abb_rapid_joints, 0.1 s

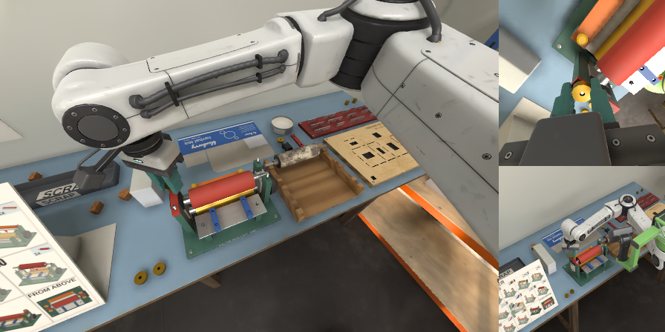R joints 21 99 -93 113 97 -84 134, 780 235 158, 0 0 -100, -67 -74 0, 24. Torso joints 357. Base. Head -25 50. Camera 512 162 474, 58 -27 -76, -43 -91 0
MoveAbsJ [20.7,98.5,-92.8,112.8,96.8,-84.3,133.7], vmax, fine, tool0;
g_MoveTo 24.5;
Set_torso [357.2];
Set_base [0.0,0.0,0.0];
Set_head [-25.2,49.8];

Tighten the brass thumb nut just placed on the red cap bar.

MoveAbsJ [20.7,98.6,-92.9,112.7,96.8,-84.2,135.1], vmax, fine, tool0;
g_MoveTo 36.0;
Set_base [0.1,-0.1,0.0];
